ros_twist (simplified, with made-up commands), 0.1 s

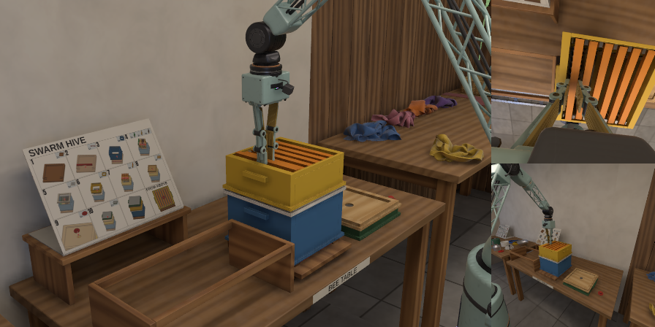R 735 84 345, 0 0 -100, 0 -100 0, 19. Base. Camera -290 1264 874, 64 -69 -34, -73 -68 -1

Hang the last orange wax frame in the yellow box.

twist: {linear: {x: 0.000, y: 0.000, z: 0.000}, angular: {x: 0.00, y: 0.00, z: 0.00}}
gripper: {position: 0.034}
cmd_vel: {linear: {x: 0.000, y: 0.000}, angular: {z: 0.00}}
